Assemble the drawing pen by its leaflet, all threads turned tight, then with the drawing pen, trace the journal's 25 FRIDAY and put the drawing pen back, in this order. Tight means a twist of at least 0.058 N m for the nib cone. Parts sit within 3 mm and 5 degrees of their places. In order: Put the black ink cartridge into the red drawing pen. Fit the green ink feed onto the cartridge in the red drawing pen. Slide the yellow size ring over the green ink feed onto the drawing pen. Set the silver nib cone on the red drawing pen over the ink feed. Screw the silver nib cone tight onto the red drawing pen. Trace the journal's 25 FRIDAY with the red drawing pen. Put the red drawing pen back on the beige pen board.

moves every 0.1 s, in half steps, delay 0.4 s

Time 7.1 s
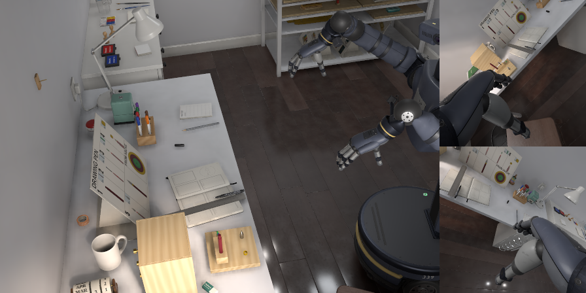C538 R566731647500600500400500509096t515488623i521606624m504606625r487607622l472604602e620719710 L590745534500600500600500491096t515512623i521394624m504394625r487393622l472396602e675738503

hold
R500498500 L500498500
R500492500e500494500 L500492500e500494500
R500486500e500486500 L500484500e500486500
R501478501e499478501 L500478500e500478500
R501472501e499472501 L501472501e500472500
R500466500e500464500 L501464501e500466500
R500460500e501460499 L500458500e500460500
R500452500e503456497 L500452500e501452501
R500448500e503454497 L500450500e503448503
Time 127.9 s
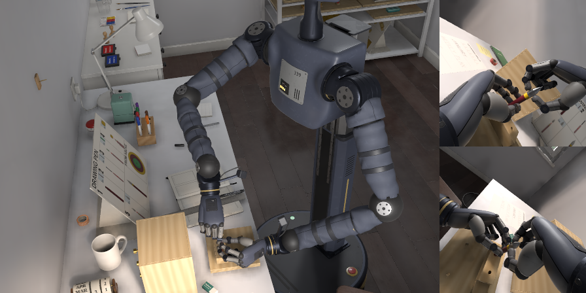C538 R479786503500600494505494400006t518532606i518562608m506544569r490541563l478540557e456723606 L481793502409500542542500591006t515466624i526445625m502445625r490458557l480462554e601755498

Rt500505500i499494499
Rt505508499i496492498
Rt505508498i495492497
Rt505505499i496495498
hold
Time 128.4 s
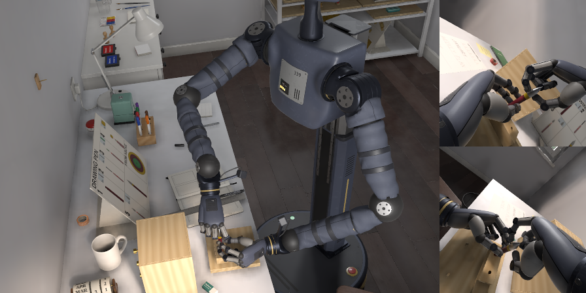C538 R479785503500600494505494400000t508535606i528556608m506544569r490541563l478540557e456723606 L481793502409500542542500591006t515466624i526445625m502445625r490458557l480462554e601755498

Rt507504497
Ri496495496
Rt508505496
Rt508506496
Ri497494496
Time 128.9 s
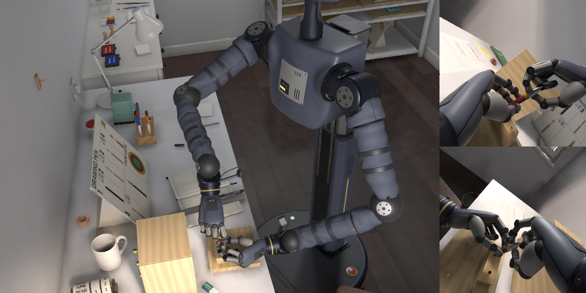C538 R479785503500600494505494400000t510536607i525555609m506544569r490541563l478540557e456723606 L481793502409500542542500591006t515466624i526445625m502445625r490458557l480462554e601755498

Rt506506497
hold
Rt503499499i500502499
Rt503498499i499505499
R500500500t502498500i501505500
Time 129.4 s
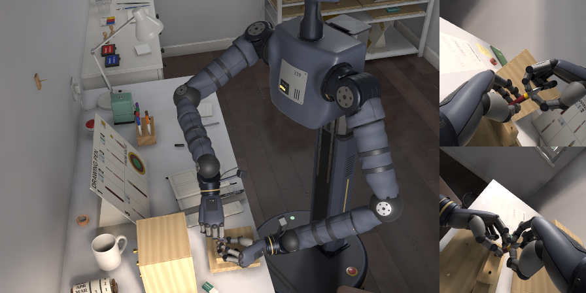C538 R479785503500600494505494400001t516534606i518557608m506544569r490541563l478540557e456723606 L481793502409500542542500591006t515466624i526445625m502445625r490458557l480462554e601755497

Rt497499500i504502500
Rt492500500i508499500
Rt489501500i509496500
Rt492502500i506496500
Rt498504500i501495499
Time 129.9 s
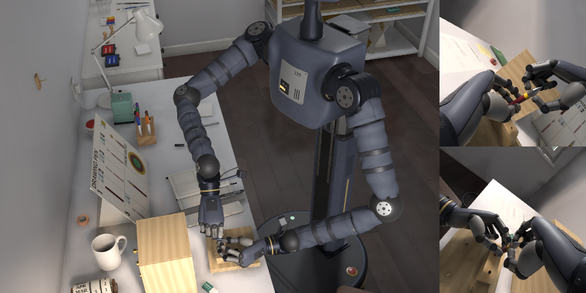C538 R479786503500600494505494400006t518532606i520562608m506544569r490541563l478540557e456724606 L481793502409500542542500591006t515466624i526445625m502445625r490458557l480462554e601755498

Rt503507499i496493498
Rt506508498i495492497
hold
Rt506505498
Ri496495497
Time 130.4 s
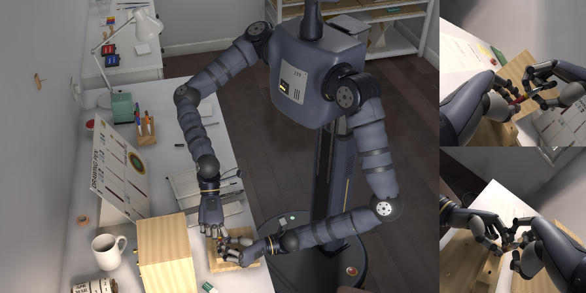C538 R479786503500600494505494400000t509536606i527555607m506544569r490541563l478540557e456724606 L481793502409500542542500591006t515466624i526445625m502445625r490458557l480462554e601755498

Rt507504498
Rt507505497i496495497
Rt507505497
Rt506506497i497495497
Rt506506497
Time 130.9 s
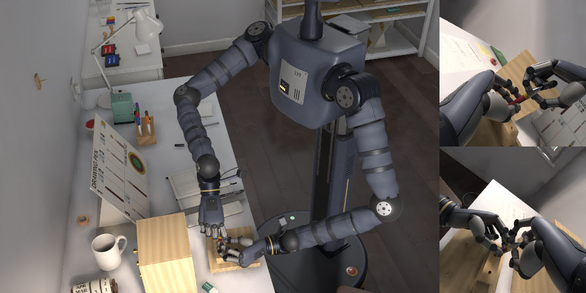C538 R479785503500600494505494400000t511536607i524556608m506544569r490541563l478540557e456723606 L480793502409500542542500591006t515466624i526445625m502445625r490458557l480462554e601755498

hold
Rt503505497i499495497
Rt502502498i499499498
Rt502498499i499504499
Rt501497499
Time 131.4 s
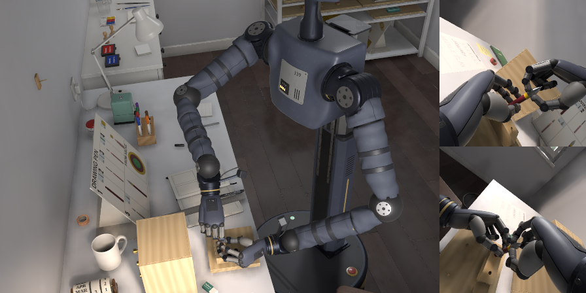C538 R479785503501600494505494400001t518534607i520557609m506544569r490541563l478540557e456724606 L480793502409500542542500591006t515465624i526445625m502445625r490458557l480462554e600755498

hold
Rt499499500i500502500
hold
Ri500501500
Rt500499500m500500501
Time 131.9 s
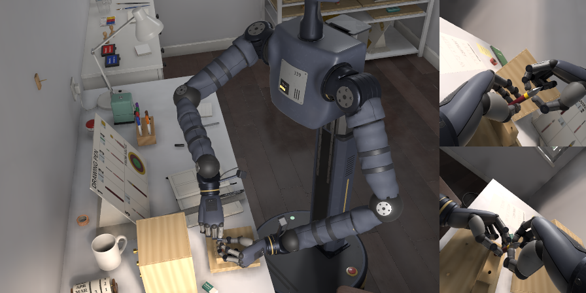C538 R478786503500600494505494400006t519531605i518561608m506544569r490541563l478540557e456724606 L481793502409500542542500591006t515466624i526445625m502445625r490458557l480462554e601755498

Rt499499501i499501500m500500505r500500502l500500501
hold
Rt499497501i499503500r500500502l500500501
Rr500500502
R500502500l500499501
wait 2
Rl501500501
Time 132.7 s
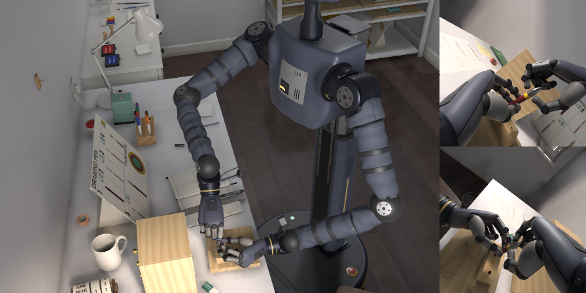C538 R479786503500600494505494400010t518529607i518565608m506544574r490541565l478540558e456724606 L481793502409500542542500591006t515466624i526445625m502445625r490458557l480462554e601755498

R501502501
Rl501500501
R500502500
hold
R500502500
hold
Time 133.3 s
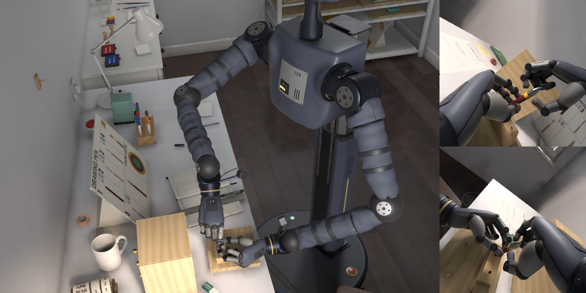C538 R479786503500600494505494400012t518528607i517566608m506544574r490541566l479539560e456724606 L481793502409500542542500591006t515466624i526445625m502445625r490458557l480462554e601755498

hold
R500502500
hold
hold
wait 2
R500498500
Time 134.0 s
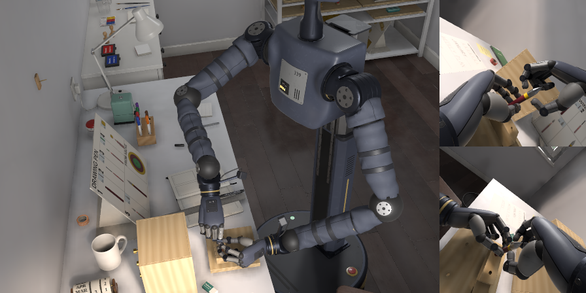C538 R479787503500600494505494400012t518528607i517566608m506544574r490541566l479539560e456724605 L481793502409500542542500591006t515466624i526445625m502445625r490458557l480462554e601755498

R499496501
R500494503
R501494501
R500496500
hold
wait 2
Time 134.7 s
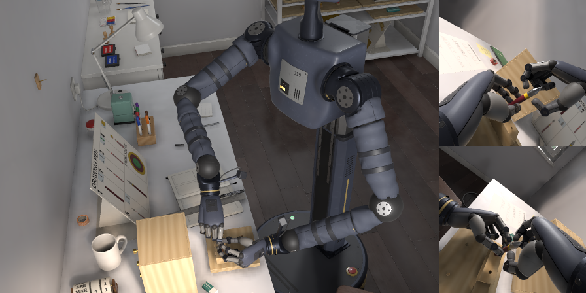C538 R479786503500600494505494400012t518528607i517566608m506544574r490541566l479539560e456724606 L481793502409500542542500591006t515466624i526445625m502445625r490458557l480462554e601755498

Rt500505500i501495500
hold
Ri501495500
Rt500502500i500495500
Ri500495500
Rt500502500i500495500
Rt500499499i500499499
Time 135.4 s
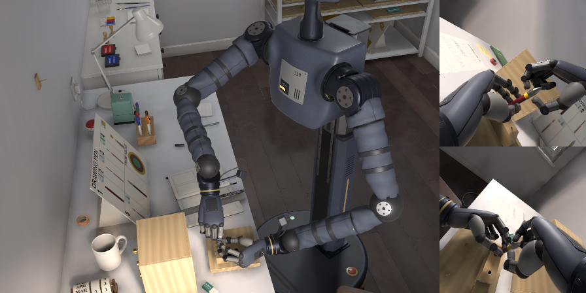C538 R479786503500600494505494400006t518532607i518562608m506544574r490541566l479539560e456724606 L481793502409500542542500591006t515466624i526445625m502445625r490458557l480462554e601755498

Rt501502497i501497497m500500498r500500498l500500498
Rt501505496i501494496m500500497r500500497
Rm500500497l500500497
Rt500506498i501493497m500500497r500500497
Rm500500497r500500497l501500498
Rm500500497r500500497l501501498
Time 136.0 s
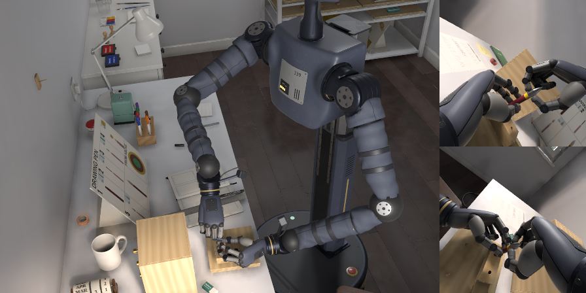C538 R479786503500600494505494400002t518534605i518558607m507544572r490541564l479540558e456724606 L481793502409500542542500591006t515466624i526445625m502445625r490458557l480462554e601755498

Rm500500497r500500497l501501498
Rm500500497r500500497l500500498
Rm500500497l500500498
Rm500500497r500501497l500500498
hold
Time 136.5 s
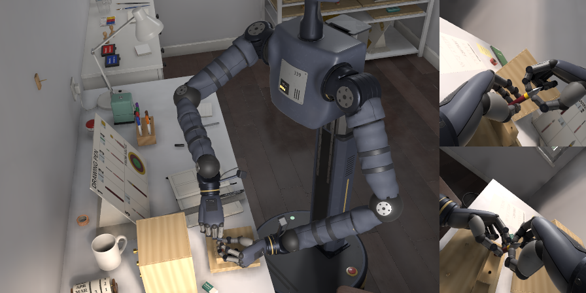C538 R479786503500600494505494400002t518534606i518557608m507544568r490540560l479540555e456724606 L481793502409500542542500591006t515466624i526445625m502445625r490458557l480462554e601755498

Rm500501498l500501498
hold
R500500500500506500500r499501499
R500500500499516499500
R501500501499526499500
R501500501501530499500
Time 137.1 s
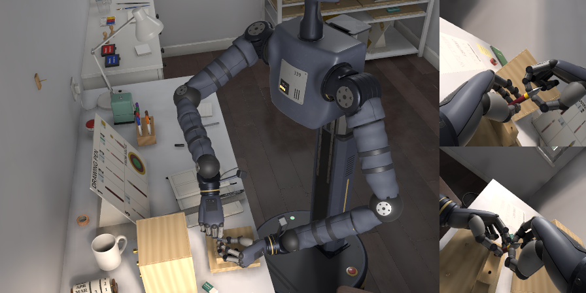C538 R479786503500600494505494400002t518534606i518557608m507545563r491541557l479541552e456724606 L481793502409500542542500591006t515466624i526445625m502445625r490458557l480462554e601755498

R500498500501530499500
R500500500500528497500
R500500500499528499500
R500500500499530499500
R500498500501530499500
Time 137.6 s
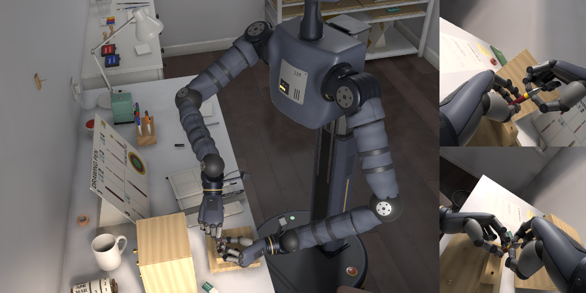C538 R479786503500600494486494401002t517534606i518557608m507545563r490542556l478541551e458728606 L481793502409500542542500591006t515466624i526445625m502445625r490458557l480462554e601755498

R500500500501530499500
R500500500500530500500
R500500500500528500500
R500500500500528497500
R503500500500530497500
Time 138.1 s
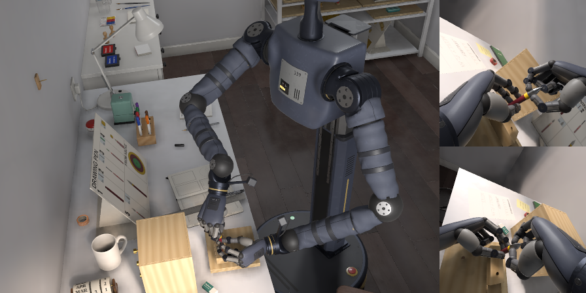C538 R479786503501600494460494409002t516534606i518557608m507545563r490542556l478541551e462732604 L480793502409500542542500591006t515465624i526445625m502445625r490458557l480462554e601755497

R503500500501530499500t503506497r500501499
R503500500501528499500
R501500499501528499500
R504500499500528497500t503507497i502492496
R500500500500522500500t501506497 Ll499500500
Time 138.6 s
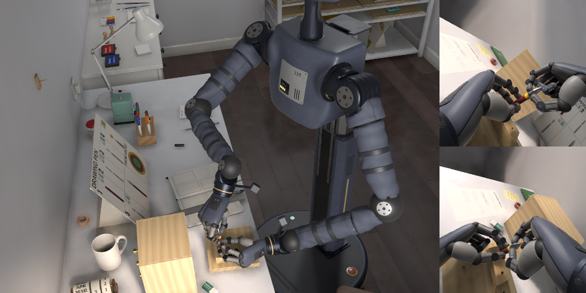C538 R478786503500600493437495423002t516534606i518558608m507545563r490542556l478541551e466736601 L481793502409500542542500591005t515465624i526445625m502445625r490458557l480462554e601755497

R500500500500498500500
Ri501494497
Rt499505498
Ll501500500
Rt499505498i500494498
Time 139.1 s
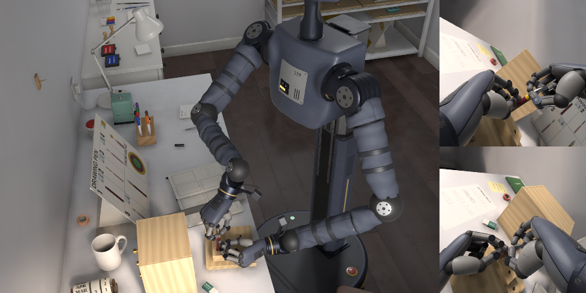C538 R478786503500600493421496438000t520537605i520555607m507545563r490543556l478541551e470737598 L481793502409500542542500591000t515451619i525450623m504454620r490458557l479462554e601755498

Ri500495498
Rt500502499i500498499
Rt500499500i500501500
Rt500498500i500503500
Rt500497500i500504500
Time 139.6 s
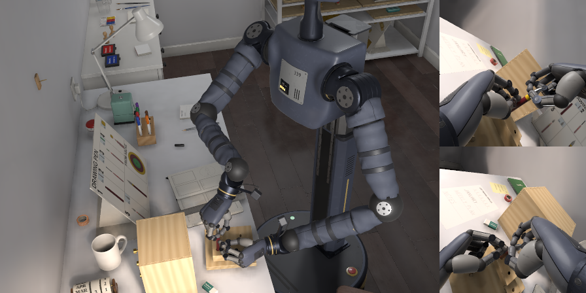C538 R478786503501600493424496435000t519537605i520553607m507545562r490543556l478541551e469737599 L481793502409500542542500591000t515451619i525450623m504454620r490458556l479462554e601755498

Rt500496500i500505500
Rt500496501
Rt500497500
Rt500501500
hold
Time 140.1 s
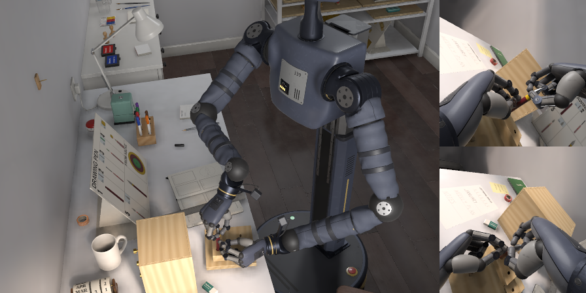C538 R478786503501600493424496435001t520535605i520556607m507545563r490543556l478541551e469737599 L481793502409500542542500591000t515451619i525450623m504454620r490458556l479462554e601755498

hold
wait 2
R500500500500482500500
R501500501500460503500
R501500501499446504500
R499500501500442503500m500500499
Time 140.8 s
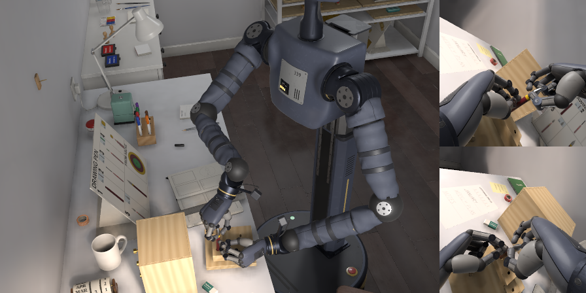C538 R478786503501600493424496435004t520534606i520559607m507545563r490543556l478541551e469737599 L481793502409500542542500591000t515451619i525450623m504454620r490458556l479462554e601755498

R499500501500440503500
R500500500500442503500
R500500500499458501500
Rm500500501
hold
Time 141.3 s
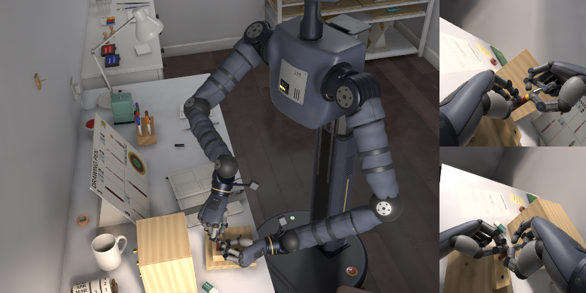C538 R479786503501600494461495408004t520533606i520559607m507545562r490543556l478541551e462734605 L481793502409500542542500591000t515451619i525450623m504454620r490458556l479462554e601755498

Rt499500499
hold
R499500501
hold
hold
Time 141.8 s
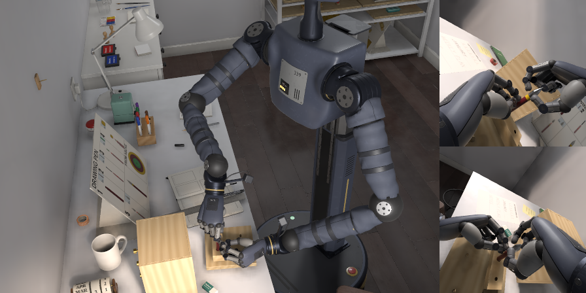C538 R479786503501600494479494402004t520533606i520559607m507545562r490543556l478541551e460731607 L481793502409500542542500591000t515451619i525450623m504454620r490458556l479462554e601755498

Rt498499501m500499506r500498504l500499504
Ri499496500m500498512r500497511l500498509
Rt498499501r500498510
Ri500496501
Rt499501500i500500499
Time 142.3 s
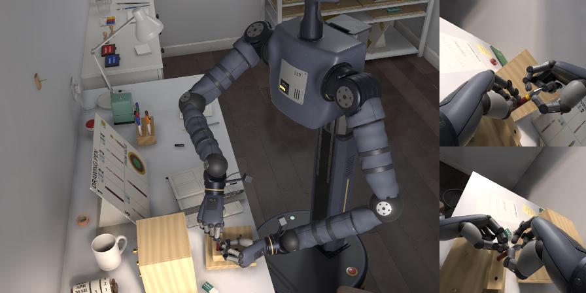C538 R478786503501600494479494402004t519533605i520559607m507545563r490542556l478541552e460731607 L481793502409500542542500591000t515451619i525450623m504454620r490458556l479462554e601755498

Rt500504499i501498498m500501500r500500499l501500499
R500500500t500507497i501495496m500500497r500500497l501500497
Rt500507497i501494497
Rm500500497r500500497l501500497
Rm500500497r500500497
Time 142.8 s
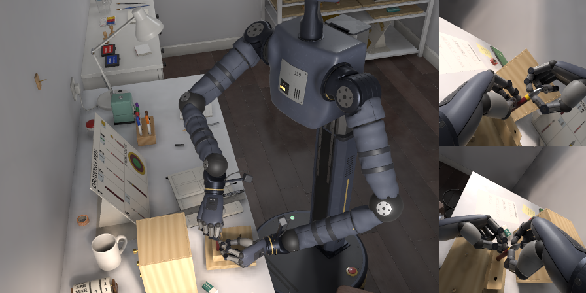C538 R478785503501600494479494402003t518532606i519556607m507543573r490540566l478539560e460731607 L481793502409500542542500591000t515451619i525450623m504454620r490458556l479462554e601755498

Rm500500497l501500498
R500500500m500500497r500500497l500500498
hold
Rm500500497r500501497l500500498
Rt500504497i501495497m500500497l500501498
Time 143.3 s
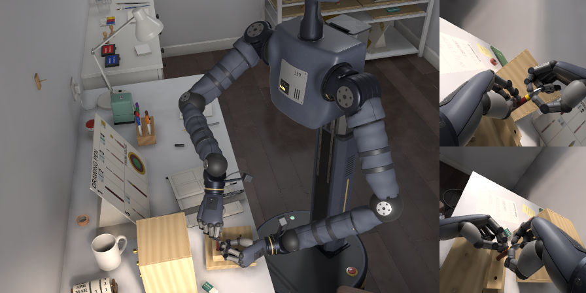C538 R478785503501600494479494402002t518533607i519557608m507544569r490540561l479539555e459731607 L481793502409500542542500591000t515451619i525450623m504454620r490458556l479462554e601755498

Rm500500497r500501498l500501498
Rt500502498i500497498m500501498r500501499
Rm500501500r500502499l500501500
hold
Rm500500502r499501501
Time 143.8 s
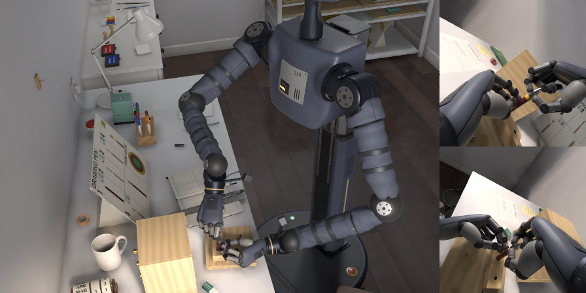C538 R478785503501600494479494402002t518533607i519557608m507544564r490541558l479540552e459731607 L481793502409500542542500591000t515451619i525450623m504454620r490458556l479462554e601755498

hold
Rl500500501
Rm500500501
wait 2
R501500501500502500500
R501500501500508500500
R500500500500516500500
R500500500500520500500
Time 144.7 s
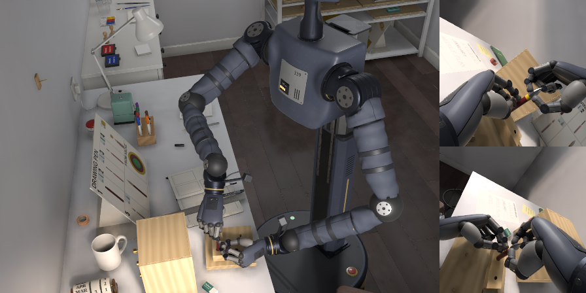C538 R478785503501600494479494402002t518533607i518557608m507544566r490542558l478541553e459731607 L481793502409500542542500591000t515451619i525450623m504454620r490458556l479462554e601755498

R501500499499520499500
R501500499500518497500
R501500501501518499500
R501500501500520500500t501503498i501496498
R503500500500520500500m500500499r500500499l501500499
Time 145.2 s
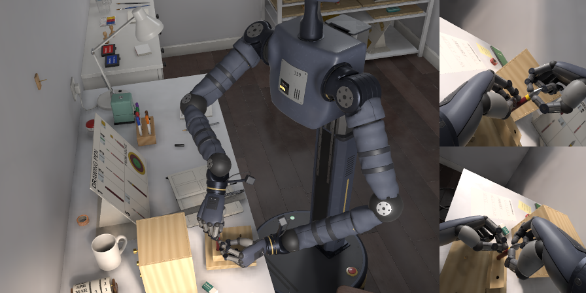C538 R478785503501600493466494406002t518533606i518557608m507544566r490542558l478541553e461734607 L481793502409500542542500591000t515451619i525450623m504454620r490458556l479462554e601755498

R503500500501516499500t500502499
R500500500500510500500t500502499l501500500
Ri500497499
R500500500500500500500m500500501r500500501
hold
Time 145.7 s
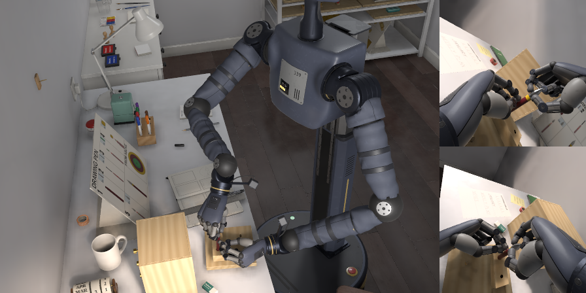C538 R479785503501600493451495413002t518534606i519557608m507544565r490542558l478541552e464736605 L481793502409500542542500591000t515451619i525450623m504454620r490458556l479462554e601755498

hold
Rt500501499i500498499e521532507
Rt500501500i500499500e531544508
Rt500499500i500501500m500500499
Rt500497501i500503500
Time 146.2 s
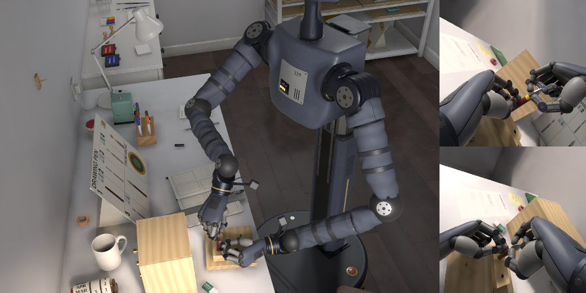C538 R479785503501600493449495414002t518534606i518557608m507544565r490542558l479541553e464736605 L481793502409500542542500591000t515451619i525450623m504454620r490458556l479462554e601755498

Rt500496501i500504499
Rt500497500i500503500
Rt500500499m500500501
hold
hold
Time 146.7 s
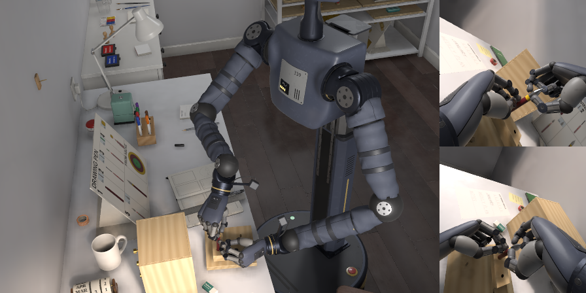C538 R478785503501600493449495414006t518531607i518559608m507544565r490542558l479541553e468742606 L481793502409500542542500591000t515451619i525450623m504454620r490458556l479462554e601755498

hold
Rt500495501i499507500m500500502r500499501l500499501 Lt500515505i500490502m502487504r500502507l500499505
Rt499491502i498511500m500501504r500498503l500498503 Lt500525505i500482502m502477505
Rt499492501m500499506r500498504
Rt499496500m500500505l501498503 Lt499522504i499489501m501486502
Rt499499499m499499505r500499503l501499502 Lt500507501r500500502l500500501
Rr500500502 Lr500500502
Rr500500502l500500502 Lr500500502
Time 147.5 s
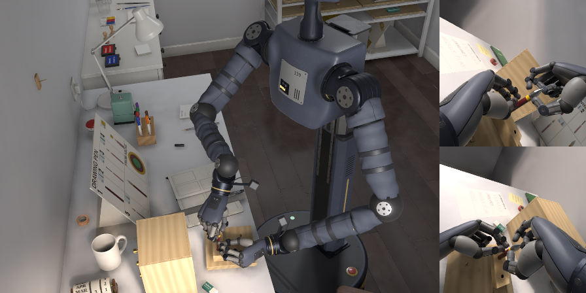C538 R478785503501600493449495414017t518525607i517569608m507545568r490541560l478540555e468742606 L481793502409500542542500591011t516464623i525438625m505439624r490460563l478462558e601755498

Rr500500502 Lt500499500
Rr500500502 Lr500500501
Rl500501501
hold
hold
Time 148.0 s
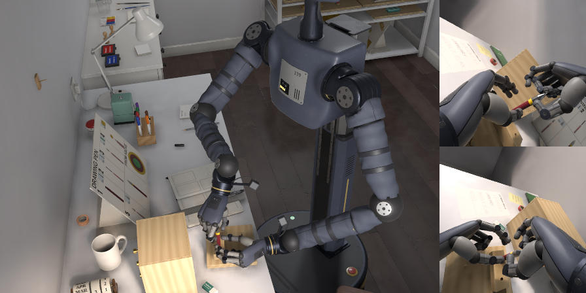C538 R479785503501600493449495414020t516522607i517572608m506543574r490540565l478538559e468742606 L481793502409500542542500591031t515476625i524431625m506430625r490460566l478461560e601755498

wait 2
R496498504t501505500i501495500
R492498509t500503499i500497499r500500499 L501498504
R490498516t500503500i500497500r500501500 L501498507
R493500518500498500500t500500499i500499499 L501500507
R496502516500486500500t500502499i500496499m501500498r500500498l501500498 L500500508
R500502508500474503500t500499500i500499500m501500500r500499500l501500500 L500500508
R497500503500468503500t500501500i500497500r500500499 L500500508
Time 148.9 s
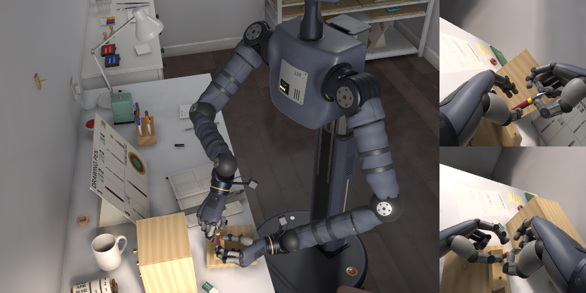C538 R477785505501600493450495414015t517526606i517569608m506543574r490540566l478539560e467742608 L481793502409500542542500591030t515476625i524431625m506430625r490460566l478461560e601755498

R500500500500466503500t501501501i500500501m500500501r500500501l500500501 L497500508
R500500500500466503500t500502500i500498500 L494500509
R500500500500466503500t500501500i500501500r500500501 L493500507
R499500499500466500500 L494500506
R500500500500466500500 L496500504
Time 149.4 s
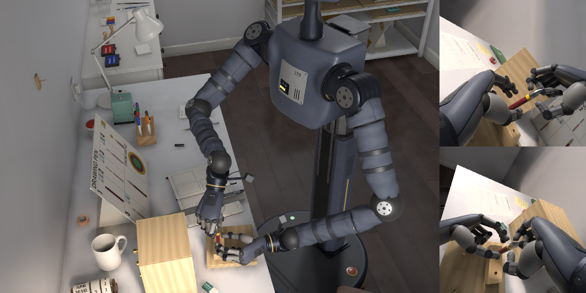C538 R477785507500600494470494405013t517527606i517566607m507543574r490540565l479539559e463740612 L481793504409500542542500591030t515476625i524431625m506430625r490460566l478461560e601756499

R500500500500470503500t500499500 L497500503
R500500500500478503500e489480497 L497500503
R500500500500488500500
hold
R500500500
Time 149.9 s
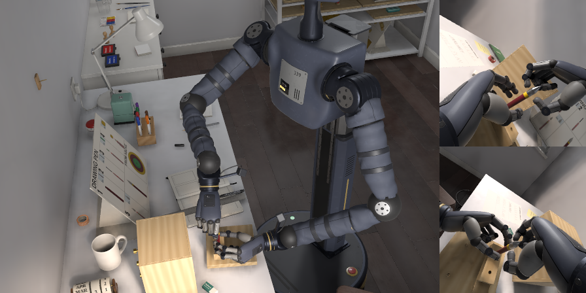C538 R477786507500600494500494400012t517528606i517567608m507543574r490540566l479539559e459735612 L479793506409500542542500591030t515476625i524431625m506430625r490460566l478461560e600757500

R500500500500500500500
hold
hold
L499500499
hold
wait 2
